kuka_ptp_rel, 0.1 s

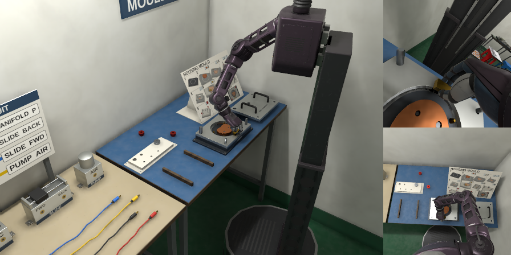R joints 53 15 -121 67 107 -61 -115, 270 -72 59, -5 -15 -99, -96 28 1, 12, tips 12 27 104, 19 52 105, 5 52 105, -9 36 47, -18 35 43. Torso joints 935. Base. Camera -57 1339 1070, 31 -76 -57, -93 -37 0

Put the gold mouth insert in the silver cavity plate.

PTP_REL {A1 -0.11, A2 0.48, A3 0.33, A4 0.38, A5 0.03, A6 0.43, A7 -0.65}
GRIP(0.1)
